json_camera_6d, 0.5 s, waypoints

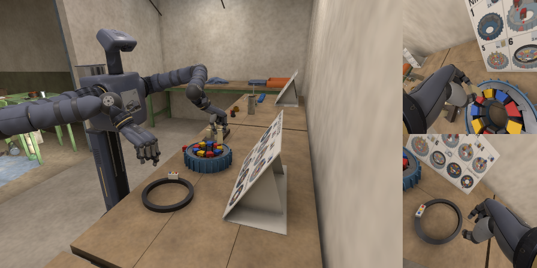R -177 92 717, 4 93 36, 93 10 -36, 18, tips 15 23 124, 15 70 126, 7 44 74, -10 41 66, -21 39 59. L 84 -13 1005, 7 93 37, -95 17 -25, 9, tips 15 -30 124, 15 -64 125, 7 -45 63, -10 -42 56, -22 -42 51. Base. Camera 505, -4 -93 -36
{"right": {"position": [-0.177, 0.092, 0.717], "rotation": [0.368, -0.344, 0.864, 0.929, 0.100, -0.356], "gripper": 0.018, "thumb": [0.015, 0.023, 0.124], "index": [0.015, 0.070, 0.126], "middle": [0.007, 0.044, 0.074], "ring": [-0.010, 0.041, 0.066], "little": [-0.021, 0.039, 0.059]}, "left": {"position": [0.084, -0.013, 1.005], "rotation": [0.291, 0.334, -0.896, -0.954, 0.169, -0.247], "gripper": 0.009, "thumb": [0.015, -0.030, 0.124], "index": [0.015, -0.064, 0.125], "middle": [0.007, -0.045, 0.063], "ring": [-0.010, -0.042, 0.056], "little": [-0.022, -0.042, 0.051]}, "base": [0.000, 0.000, 0.000]}

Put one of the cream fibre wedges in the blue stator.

{"right": {"position": [-0.177, 0.092, 0.716], "rotation": [0.369, -0.345, 0.863, 0.929, 0.100, -0.357], "gripper": 0.019, "thumb": [0.015, 0.024, 0.125], "index": [0.015, 0.069, 0.126], "middle": [0.006, 0.044, 0.074], "ring": [-0.010, 0.041, 0.065], "little": [-0.022, 0.039, 0.059]}, "left": {"position": [0.084, -0.012, 1.003], "rotation": [0.298, 0.334, -0.894, -0.954, 0.144, -0.264], "gripper": 0.000, "thumb": [0.016, -0.043, 0.120], "index": [0.017, -0.050, 0.121], "middle": [0.007, -0.045, 0.063], "ring": [-0.010, -0.043, 0.056], "little": [-0.021, -0.041, 0.051]}, "base": [-0.001, 0.000, 0.001]}
